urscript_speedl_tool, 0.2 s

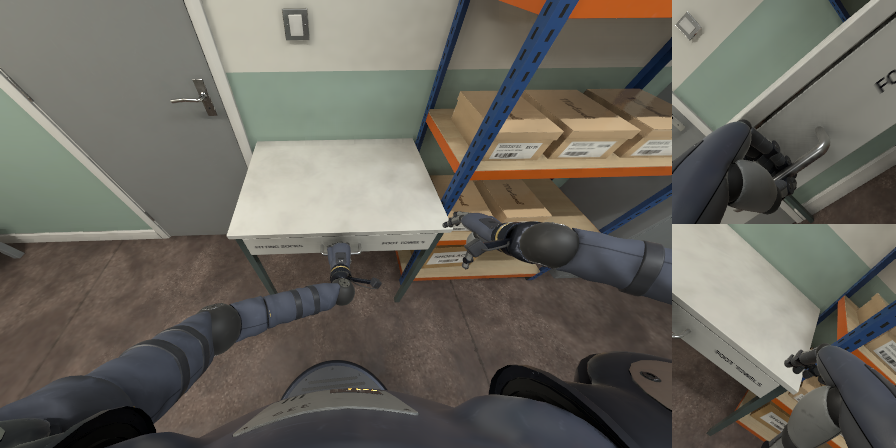R 313 488 318, -2 99 11, -12 -11 99, 96, tips 15 -12 123, 21 106 124, 4 106 125, -12 107 122, -28 101 104. L 26 718 424, -2 86 51, 1 51 -86, 0, tips 15 -41 123, 21 -50 124, 4 -48 122, -12 -50 121, -28 -56 109. Base. Head -5 52. Camera 1431, 0 79 62, 100 0 0

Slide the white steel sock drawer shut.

speedl(in_tool([0.000, 0.000, 0.000, 0.00, 0.00, 0.00]), a=5) # right
rq_move(0) # right
set_thumb([0.000, 0.000, 0.000]) # right
set_index([0.000, 0.000, 0.000]) # right
set_middle([0.000, 0.000, 0.000]) # right
set_ring([0.000, 0.000, 0.000]) # right
set_little([0.000, 0.000, 0.000]) # right
speedl(in_tool([-0.004, -0.014, 0.009, 0.00, 0.00, 0.00]), a=5) # left
rq_move(255) # left
set_thumb([0.000, 0.000, 0.000]) # left
set_index([0.000, 0.000, 0.000]) # left
set_middle([0.000, 0.000, 0.000]) # left
set_ring([0.000, 0.000, 0.000]) # left
set_little([0.000, 0.000, 0.000]) # left
set_base([0.000, 0.000, 0.00])
set_head([0.00, 0.00])
